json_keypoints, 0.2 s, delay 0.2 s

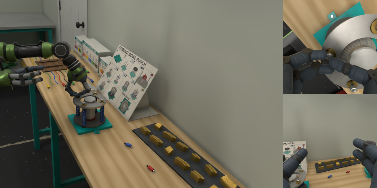R 331 -176 359, 95 -26 17, -28 -96 9, 86, tips 0 -52 146, 12 51 146, -12 51 147. L 534 15 132, 0 0 -100, 78 -63 0, 0, tips 0 8 127, 12 -13 131, -12 1 126. Base. Camera 148 -1189 783, 47 77 -44, 87 -48 9
{"right": {"points": [217.1, -145.2, 338.1, 345.8, -125.6, 353.9, 316.6, -226.6, 363.8], "thumb": [0.0, -51.8, 145.5], "index": [11.5, 50.6, 146.4], "middle": [-11.5, 51.1, 146.7]}, "left": {"points": [534.4, 15.3, 252.0, 541.9, 8.8, 132.0, 526.3, 21.5, 132.1], "thumb": [0.0, 7.7, 126.8], "index": [11.5, -13.4, 130.9], "middle": [-11.5, 0.6, 125.7]}, "base": [0.0, 0.0, 0.000]}

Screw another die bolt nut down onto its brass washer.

{"right": {"points": [217.1, -145.4, 338.1, 345.8, -125.6, 354.0, 316.5, -227.0, 363.7], "thumb": [0.0, -52.0, 145.5], "index": [11.5, 51.0, 146.4], "middle": [-11.5, 51.1, 146.1]}, "left": {"points": [532.4, 17.9, 251.4, 535.8, 9.1, 131.4, 527.9, 27.5, 131.5], "thumb": [0.0, -5.4, 117.7], "index": [11.5, 3.5, 120.9], "middle": [-11.5, 5.1, 123.4]}, "base": [0.0, 0.1, 0.000]}
